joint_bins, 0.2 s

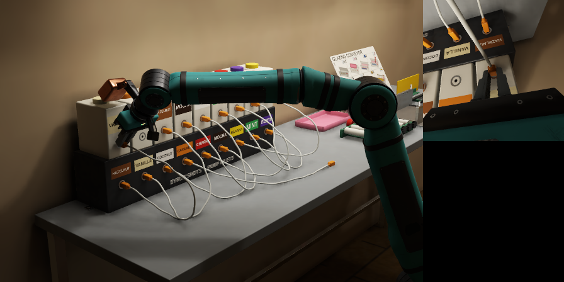R joints -28 14 77 -29 58 48, 856 326 212, 65 -12 -75, 19 98 0, 14. Camera -177 1549 700, 49 -82 -30, -86 -51 -2

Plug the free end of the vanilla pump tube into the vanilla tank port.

128 128 128 128 128 128 0
